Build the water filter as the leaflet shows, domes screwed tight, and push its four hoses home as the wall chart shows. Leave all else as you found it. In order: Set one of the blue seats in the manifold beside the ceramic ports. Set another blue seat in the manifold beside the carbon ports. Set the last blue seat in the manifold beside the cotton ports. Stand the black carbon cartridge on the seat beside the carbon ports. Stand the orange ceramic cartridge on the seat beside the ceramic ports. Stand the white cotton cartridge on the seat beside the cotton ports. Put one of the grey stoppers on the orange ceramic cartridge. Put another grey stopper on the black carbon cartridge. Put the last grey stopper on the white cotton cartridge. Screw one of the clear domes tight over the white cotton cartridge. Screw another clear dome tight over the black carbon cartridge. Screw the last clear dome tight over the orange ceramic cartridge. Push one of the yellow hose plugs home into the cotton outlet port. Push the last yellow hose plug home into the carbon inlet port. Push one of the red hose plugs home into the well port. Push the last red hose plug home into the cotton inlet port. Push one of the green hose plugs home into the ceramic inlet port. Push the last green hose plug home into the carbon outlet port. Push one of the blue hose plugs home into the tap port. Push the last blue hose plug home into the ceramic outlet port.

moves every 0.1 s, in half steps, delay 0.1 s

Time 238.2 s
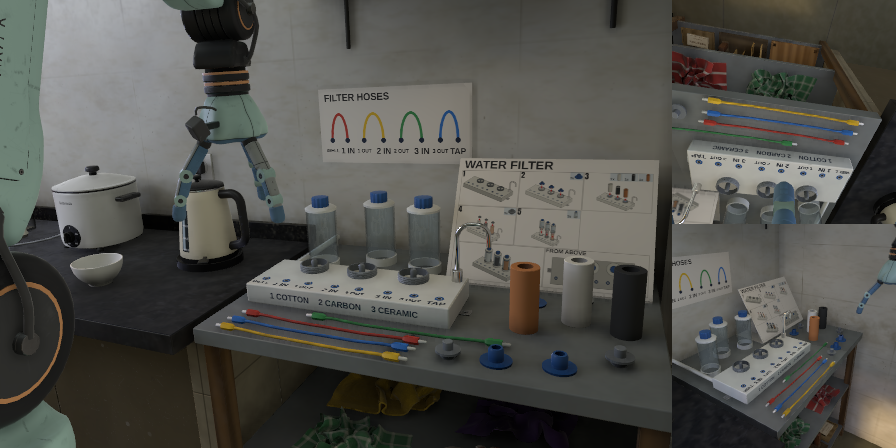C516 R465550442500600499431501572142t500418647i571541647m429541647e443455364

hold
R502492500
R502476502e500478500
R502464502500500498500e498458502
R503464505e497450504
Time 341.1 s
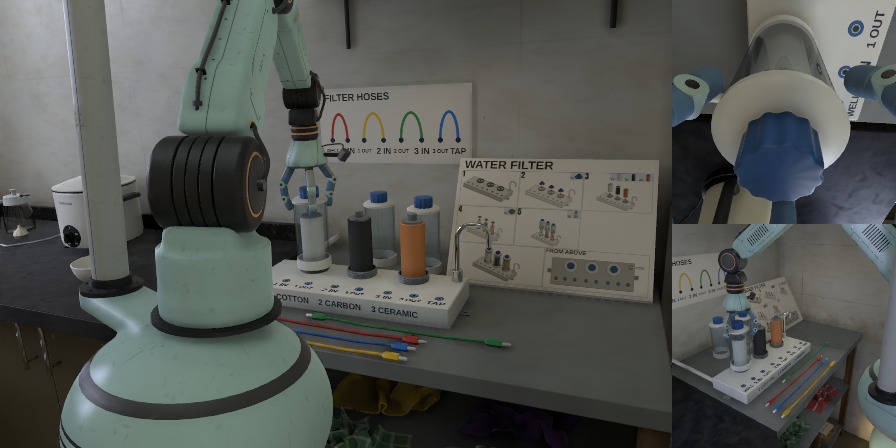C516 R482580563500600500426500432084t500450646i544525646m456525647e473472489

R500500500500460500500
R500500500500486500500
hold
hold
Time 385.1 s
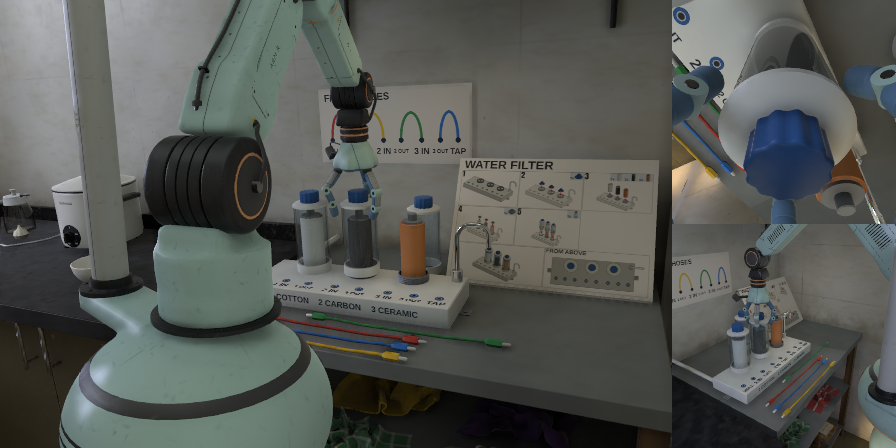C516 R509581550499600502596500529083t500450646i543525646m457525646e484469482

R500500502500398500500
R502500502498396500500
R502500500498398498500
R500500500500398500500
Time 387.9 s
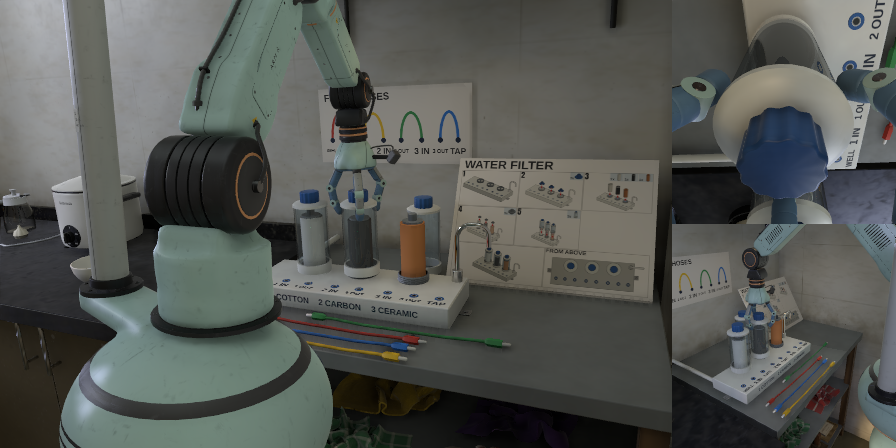C516 R509581550501600499414500448073t500455646i539522646m463522646e484469483

R500498500500552500500
R500498500500576502500
R500500500500594502500
R498500500500602500500
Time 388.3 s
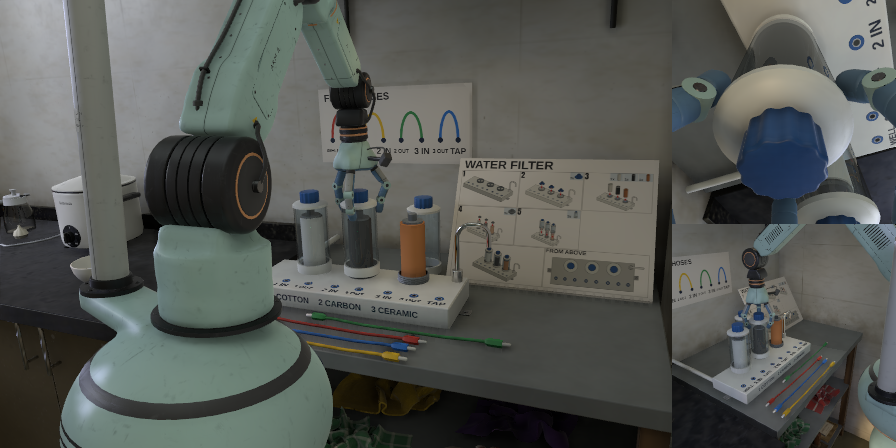C516 R509581550500600499401500489072t500455646i538522646m463522646e484470484

R498498498500604500500
R498498498500604502500
R498498498500602502500
R498498498500602500500
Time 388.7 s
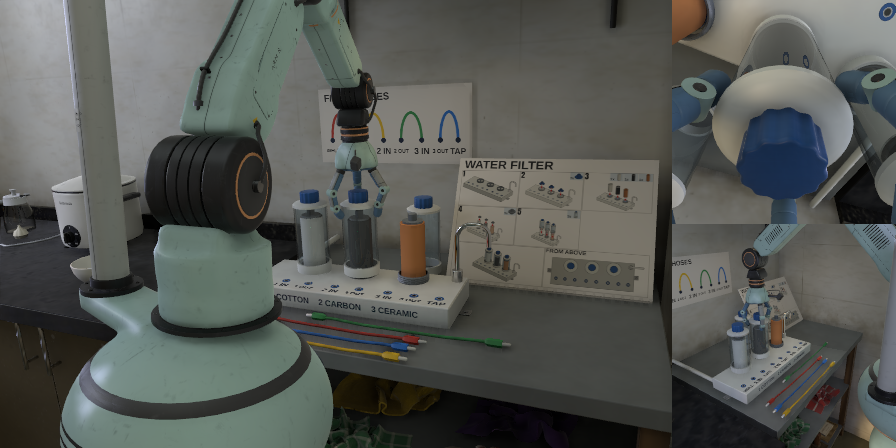C516 R509581551499600498421501561072t500455646i538522646m462522646e484470484

R498498498502604500500
R496498497502604502500
R496498499500602502500
R496498499500602502500
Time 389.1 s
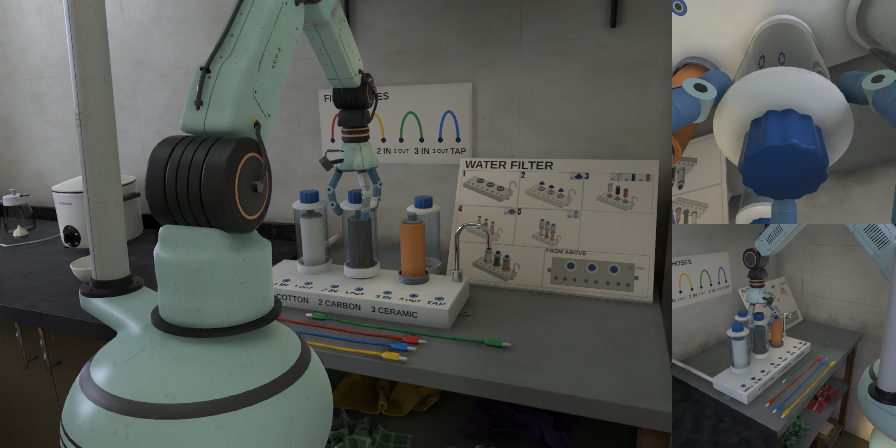C516 R509581550499600499486500599072t500456646i537523646m462522646e485470483

R496498499502602500500
R496498499502602500500t500530491i465477484
R496498499502602502500
R496498499502602502500
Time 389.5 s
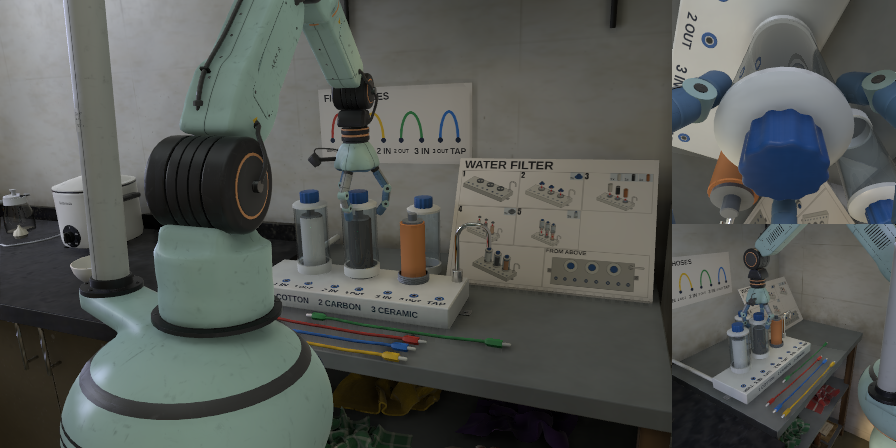C516 R509581550499600500566500575072t500456646i537523646m462522646e485469483

R496498499502602502500
R496498499502602500500
R496498501502604500500
R496498501502602502500
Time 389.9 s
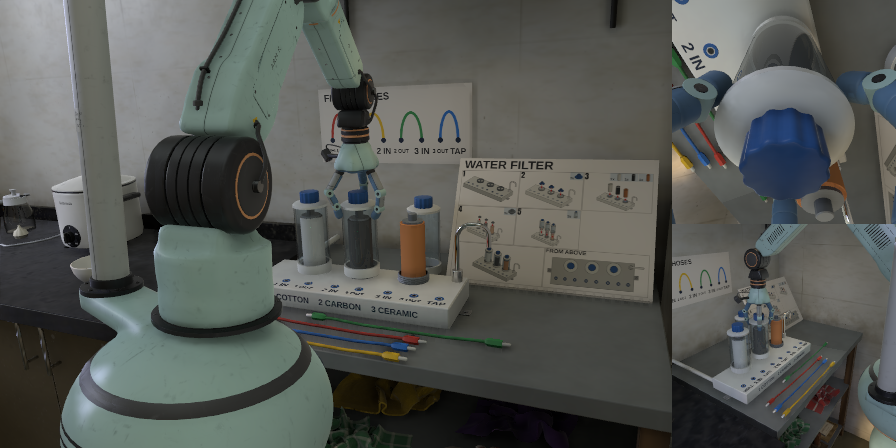C516 R509582550500600501598500518072t500456646i538523646m462523646e484469483

R496498501502602502500
R496498501502602500500
R496498501502602500500
R498498502502602500500i464476484m535476484
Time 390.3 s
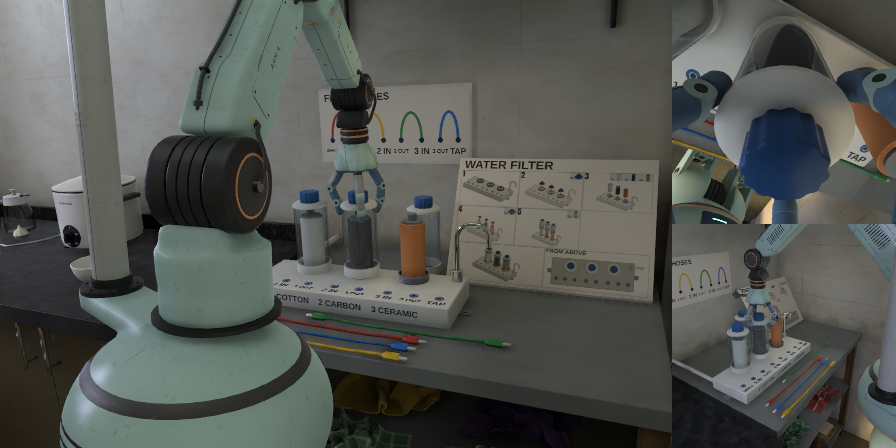C516 R509582550500600501583500444072t500456646i538523646m463523646e484469483

R498498502502602500500
R498498502502602500500
R498498502500600500500
R498498502500586500500
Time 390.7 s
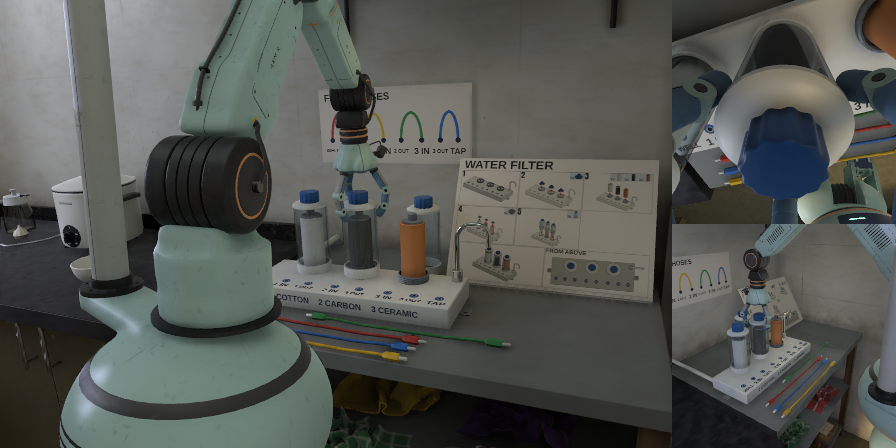C516 R509582550501600500521500402072t500456646i538522646m463522646e484469483

R500498500502568500500
R500498500502540502500
hold
hold
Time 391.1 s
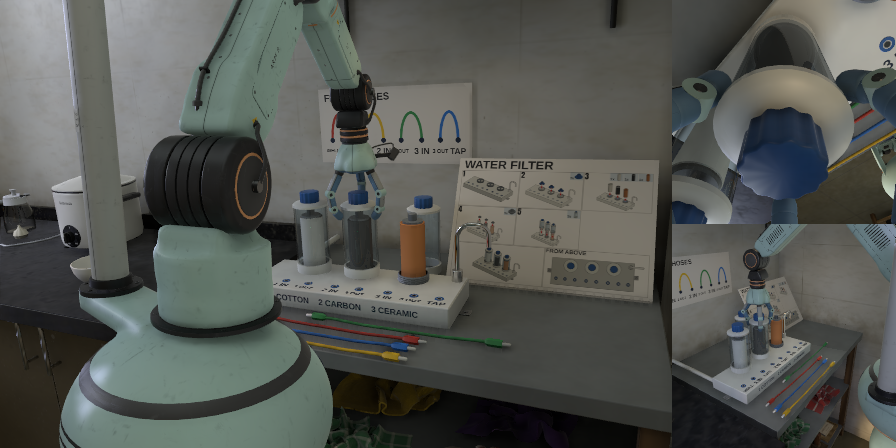C516 R509582550500600500480500402072t500455646i538522646m463522646e484469483

hold
hold
Rt500516497i481488495m519487495
Rt500501500i500500501m501500500
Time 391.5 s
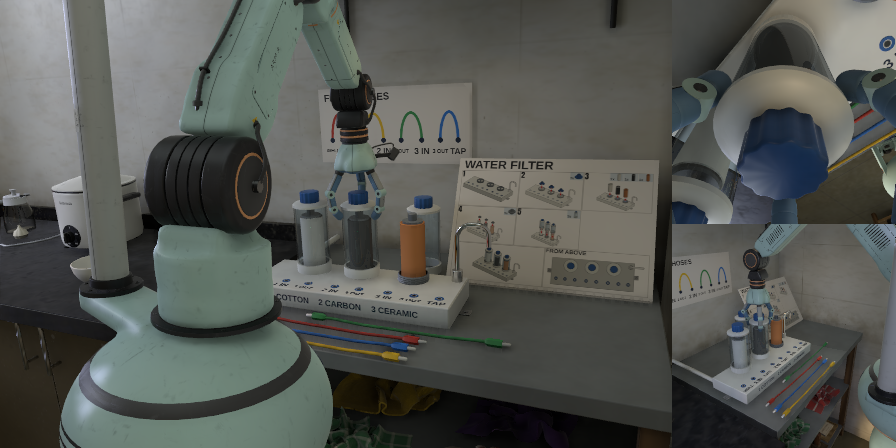C516 R509582550500600500480500402072t500455646i538522646m462522646e484469483

Rt500498500i502501500m498501500
Rt500496500i503502500m497502500
Rt500496500i503501500m497501500
Ri502501500m498501500
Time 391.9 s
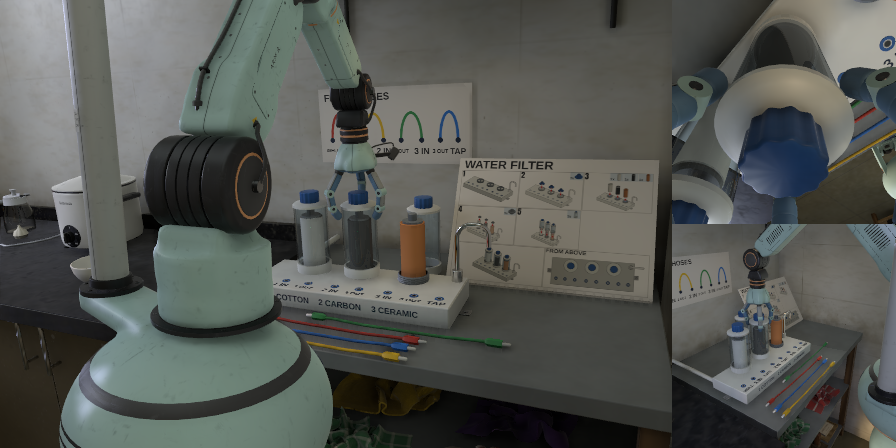C516 R509582550500600500480500402080t500451646i542524647m459524646e484469483

Rt500499500i502501500m498501500
Rm498501500
R498500500500488498500
R498500500501464496500
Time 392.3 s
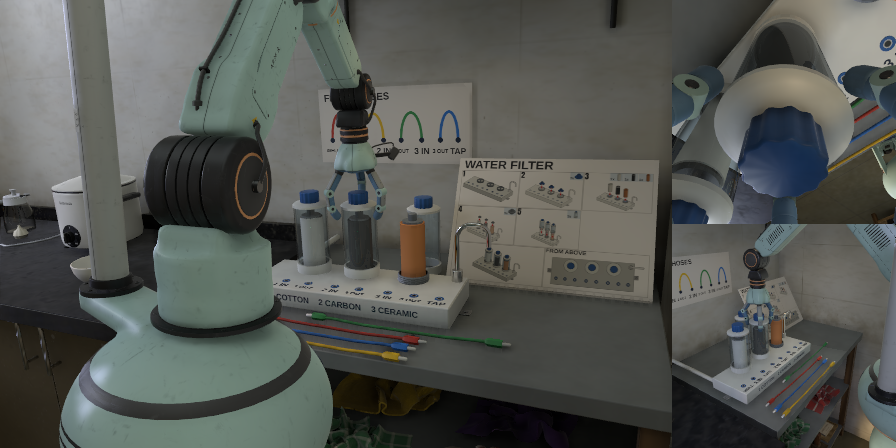C516 R509582550501600500483500401083t500450646i543525647m457525646e484469483

R498500502500436498500
R500500502500414500500
R502500500500402500500
R500500500500400498500
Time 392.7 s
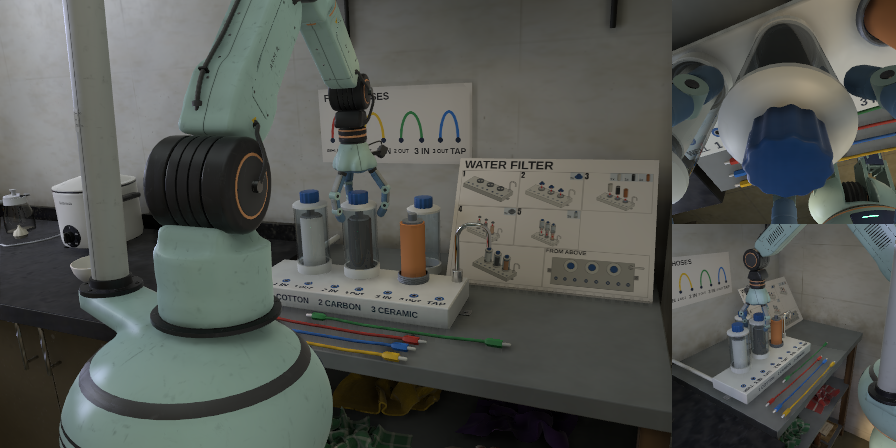C516 R509582550501600501541500409084t500450646i543525647m457525646e484469483

R500500500500398498500
R500500500500398500500
R500500500500396500500
R500500500500398500500
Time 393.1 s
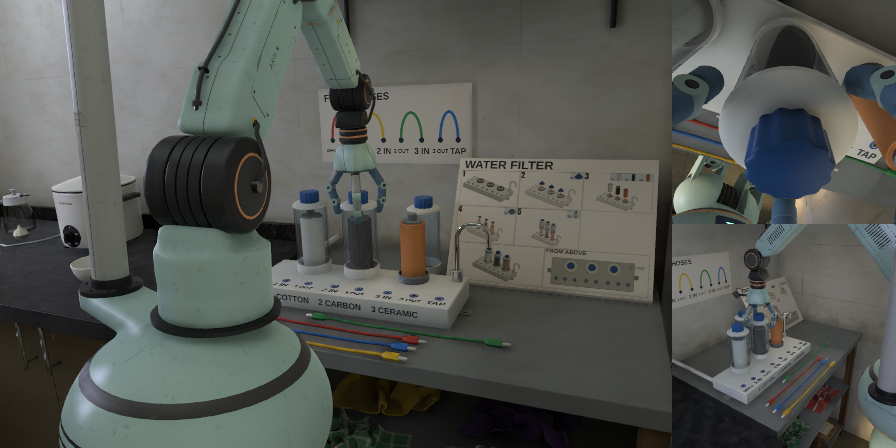C516 R509582550500600502589501454084t500450646i543525647m457525646e484469483

R500498500500398498500
R500500500500398498500
R500500500500396500500
R502500500498398500500
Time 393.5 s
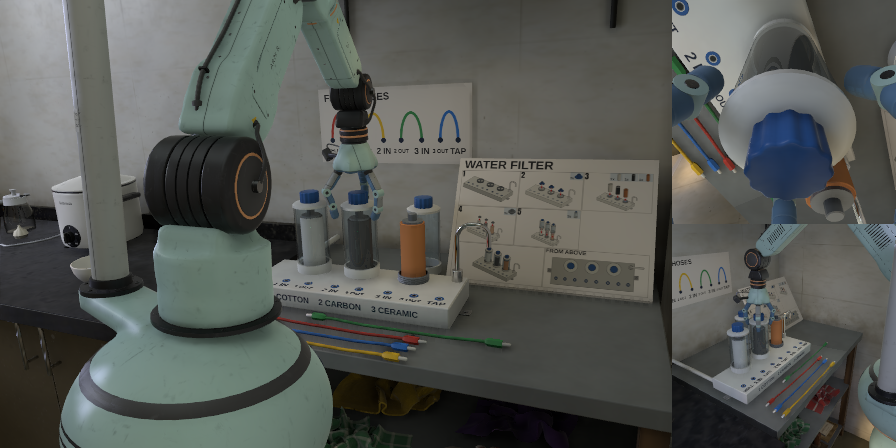C516 R508582550499600502592500538084t500450646i543525647m457525646e484469483

R502500500498396498500
R500500500500398500500
R498500500500400500500
R500500500500398500500
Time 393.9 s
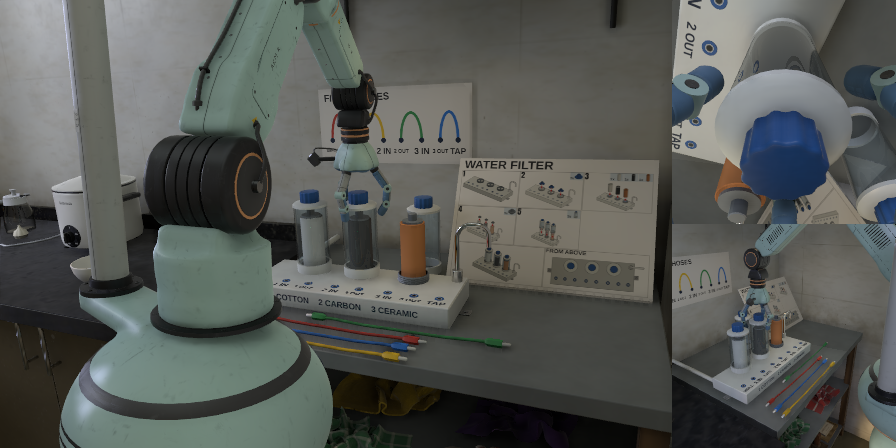C516 R509581550498600501548500587084t500450646i543525647m457525646e485469483

R500500500500396498500
R500500500500398498500
R500500500498398498500
R500502500498396500500
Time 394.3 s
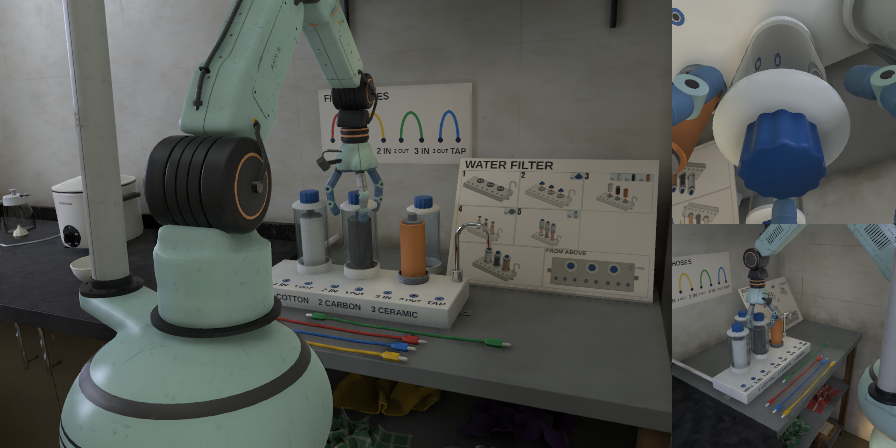C516 R509581550499600499465500594084t500450646i543525647m457525646e484470484

R500500502500398500500
R500500502500398500500
R498500500500398498500
R498500500500396498500
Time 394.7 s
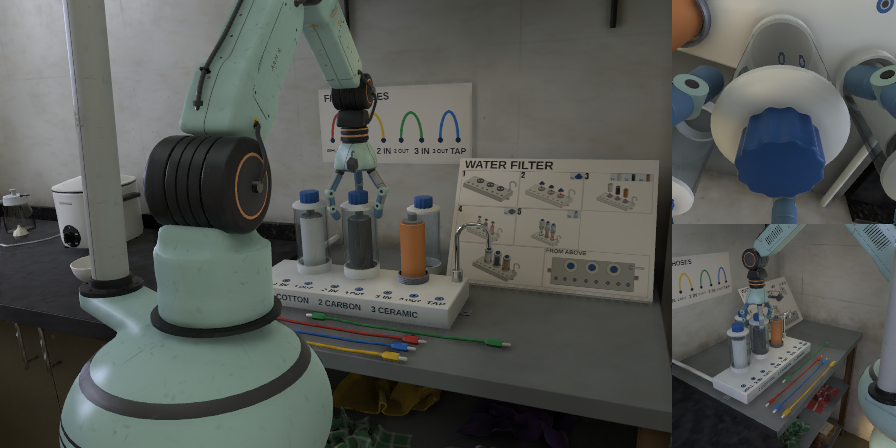C516 R508582550500600499409500542084t500450646i543525647m457525646e484470484

R500498500500398498500
R502500500500400500500
R500500500498408500500
R500500500500420498500
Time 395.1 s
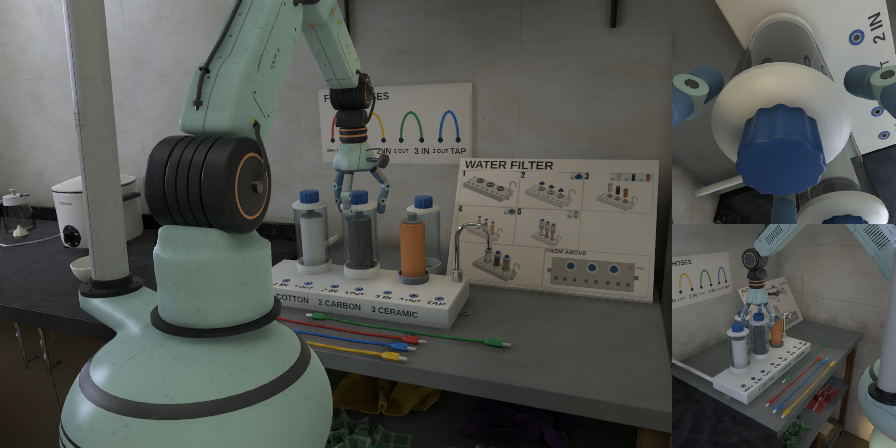C516 R509582550500600499403500478084t500450646i543525647m457525646e484470484

R500500500500444498500
R500500500500474500500
hold
hold
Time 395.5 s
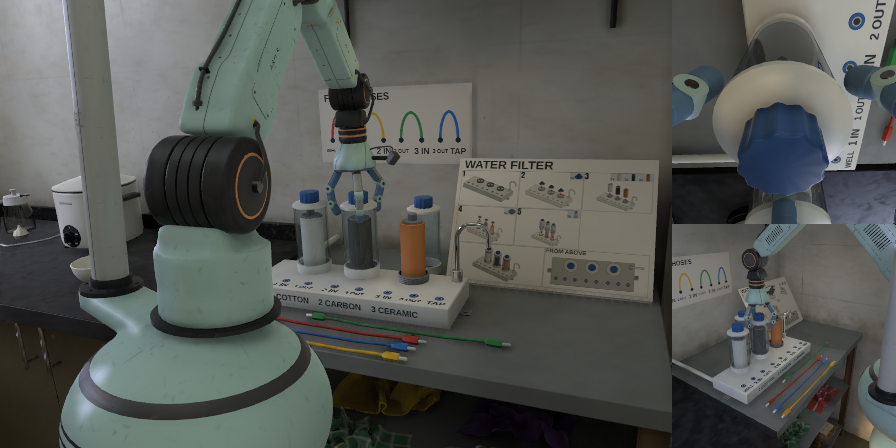C516 R509582551501600499416500446084t500450646i543525647m457525646e484470484

Rt500506500i495497500m505497500
Rt500512500i490494500m510494500
Rt500501500i499499500m501499500
Rt500508499i489494498m510494498
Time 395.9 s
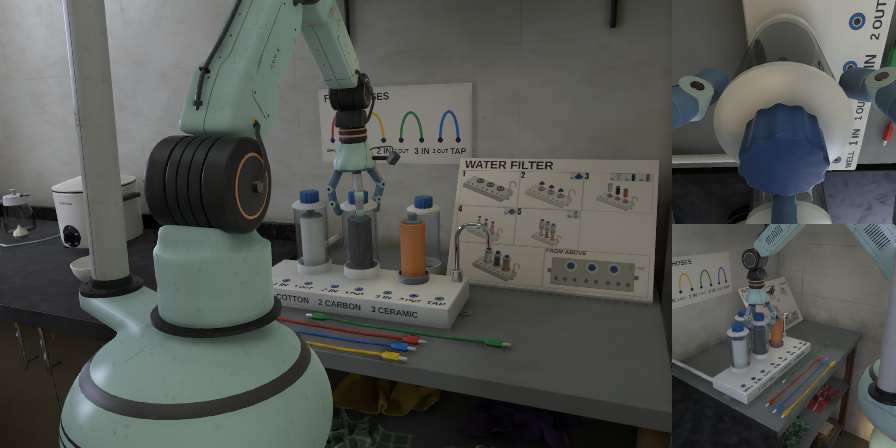C516 R509582551501600499415500447076t500453647i540524647m461523647e484470484

Rt500521496i474485492m524486493
Rt500533490i461477483m537479484
R500500500500504500500m535479485
R500500500500528500500i463478484
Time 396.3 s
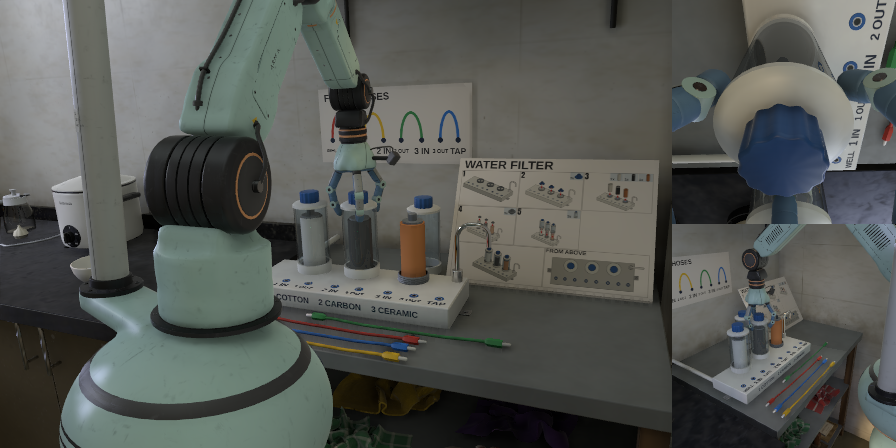C516 R509582551501600499415500448072t500455646i539523646m464522646e484470484

R498500500500554500500
R498500500500580502500
R498500500500598502500
R498500498500604500500
